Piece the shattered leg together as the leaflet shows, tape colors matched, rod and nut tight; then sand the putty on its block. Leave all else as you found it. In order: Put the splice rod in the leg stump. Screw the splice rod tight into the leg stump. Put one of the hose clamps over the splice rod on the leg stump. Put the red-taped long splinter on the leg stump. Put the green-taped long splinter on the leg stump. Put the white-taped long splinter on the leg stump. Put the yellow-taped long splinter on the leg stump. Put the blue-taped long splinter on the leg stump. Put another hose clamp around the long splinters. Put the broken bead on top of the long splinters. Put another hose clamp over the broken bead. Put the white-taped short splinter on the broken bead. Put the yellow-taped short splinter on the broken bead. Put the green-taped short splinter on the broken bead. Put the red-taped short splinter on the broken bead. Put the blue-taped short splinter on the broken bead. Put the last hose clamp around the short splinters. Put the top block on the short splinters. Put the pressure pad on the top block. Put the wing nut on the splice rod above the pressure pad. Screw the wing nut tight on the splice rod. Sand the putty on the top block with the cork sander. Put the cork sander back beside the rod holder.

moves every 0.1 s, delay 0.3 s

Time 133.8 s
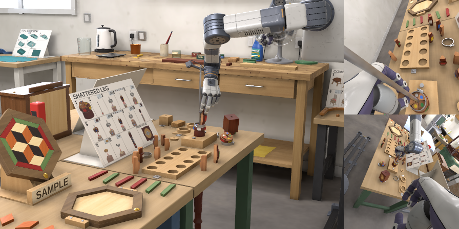C513 R615553847500600500428500431016t517525606i517569608m507543574r490540566l478539560e711510863 L533612752483598505493494600009t515467624i524448625m506439625r490457556l478458551e541525705

L500496500
L500494500
L500493500
L500494500
hold
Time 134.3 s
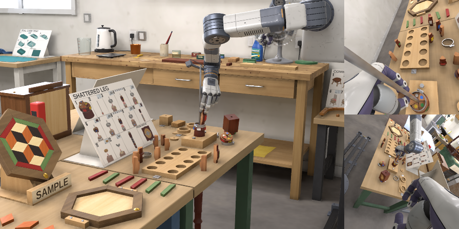C513 R615553847500600500428500431016t517525606i517569608m507543574r490540566l478539560e711510863 L533611752483598505493494600009t515467624i524447625m506439625r490457556l478458551e541524705

hold
hold
L501500500501498500500
L503500499501497500500i499502499m500505498
L502500499
L499500500500499500500
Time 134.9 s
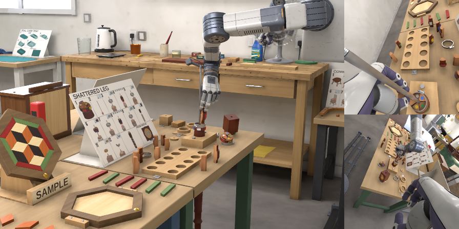C513 R615553847500600500428500431016t517525606i517569608m507543574r490540566l478539560e711510863 L533609751482598505493494600009t515467624i524447625m506439625r490457556l478458551e541523704

L498500501
L498500502
L499501501
L500502501
L500503500
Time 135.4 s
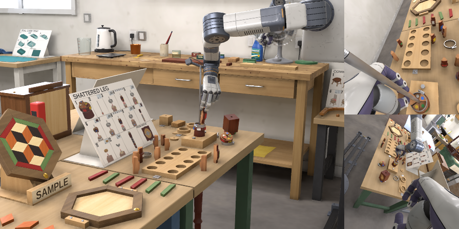C513 R615553847500600500428500431016t517525606i517569608m507543574r490540566l478539560e711510863 L533609751482598505490493599009t515467624i523447625m506439625r490457556l478458551e541523704

L500503500
hold
L501502500
L502501500
L502500499
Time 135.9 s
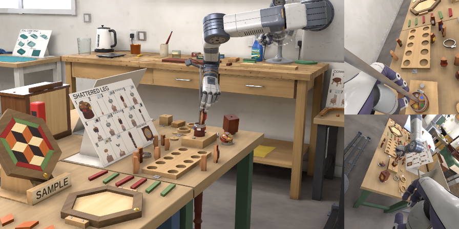C513 R615553847500600500428500431016t517525606i517569608m507543574r490540566l478539560e711510863 L533610752482598505490493599009t514467624i523447625m506439625r490457556l478458551e541524704

L502500499
L502500499
hold
hold
L501501500t501493498
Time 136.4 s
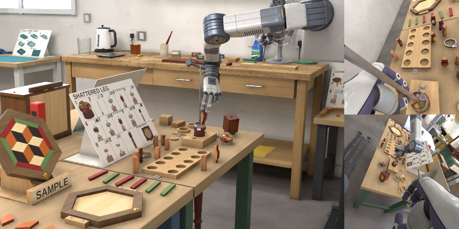C513 R615553847500600500428500431016t517525606i517569608m507543574r490540566l478539560e711510863 L534611752482598505490493599009t514467624i523447625m506439625r490457556l478458551e541524704

hold
L500502500e500499502
L500503500e500498502
L500503500
L499502500
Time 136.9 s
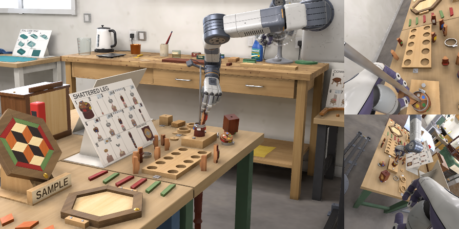C513 R615553847500600500428500431016t517525606i517569608m507543574r490540566l478539560e711510863 L535611751482598505490493599009t515467624i524447625m506439625r490457556l478458551e541524704

L499502500
L498501500
L498501500
L498501500
hold
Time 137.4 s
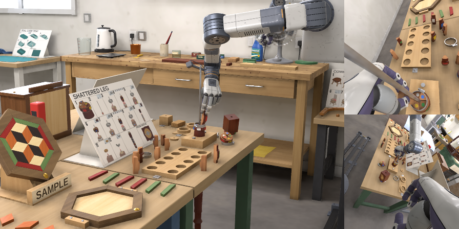C513 R615553847500600500428500431016t517525606i517569608m507543574r490540566l478539560e711510863 L534612751482598505490493599009t515467624i524447625m506439625r490457556l478458551e541524705

L499501500
hold
hold
hold
L500501500t500496499i500501499m500503499
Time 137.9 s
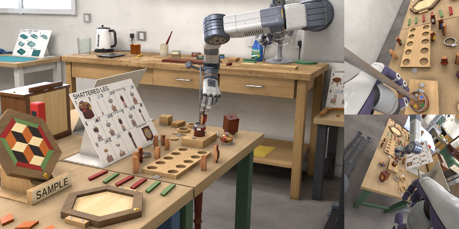C513 R615553847500600500428500431016t517525606i517569608m507543574r490540566l478539560e711510863 L534613751482598505490493599009t515467624i524447625m506439625r490457556l478458551e541525705

Lt500501500i500501500m500501500
Lt500502500i500498500m500498500
Lt500504500i500496500m500496500
Lm500496500
Li500497500
Lt500499500i500493500m500501500r500502503l501502504
Lr500501503l500501503
L500498500r500502506l501502506
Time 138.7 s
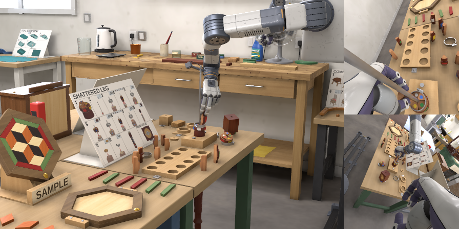C513 R615553847500600500428500431016t517525606i517569608m507543574r490540566l478539560e711510863 L533613751482598505490493599016t515471624i524444625m506435625r490457556l478458551e541525705

L500495500i500498501m501501500r500501504l500500503
L500493500l500500503
L500493500r500500502l500500502
L500493500r500500502
L499494500r500500502
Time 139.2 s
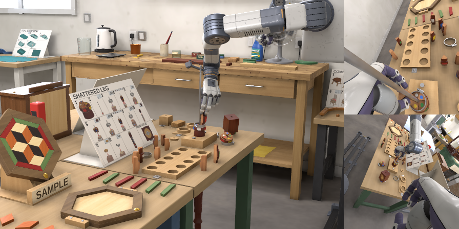C513 R615553847500600500428500431016t517525606i517569608m507543574r490540566l478539560e711510863 L534612751482598505490493599018t515470624i524437625m506436625r490459562l478460556e541524705

L499496501r500500502l501500501
L500498501
hold
Ll500501501
Lr500501501
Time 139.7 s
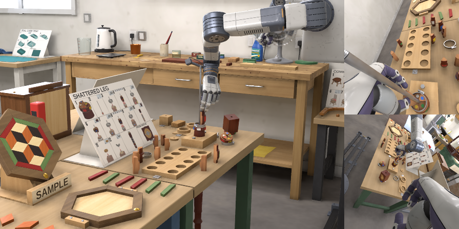C513 R615553847500600500428500431016t517525606i517569608m507543574r490540566l478539560e711510863 L533609751482598505490493599018t515470624i524437626m507437625r490459565l478460558e541523704

L501500499
L503497498
L506494497
L507492496
L508492496
L506494496
